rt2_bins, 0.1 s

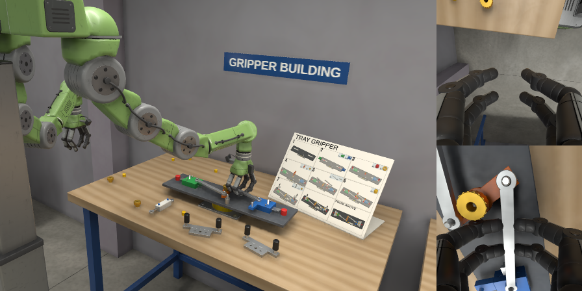R 636 -321 916, 0 1 -100, 97 -23 0, 10, tips 19 -14 130, 18 13 130, -18 13 130, -18 -13 130. L 428 397 1009, 0 0 -100, -100 -9 0, 30, tips 19 23 146, 18 -23 146, -18 -23 146, -18 23 147. Base. Camera -476 -915 1534, 80 51 -32, 55 -84 4

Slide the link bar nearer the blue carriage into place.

0 128 126 128 128 128 127 255 128 128 128 128 128 128 128 128 128 128 128 128 128 128 128 128 128 128 196 128 128 128 128 128 128 128 128 128 128 128 128 128 128 128
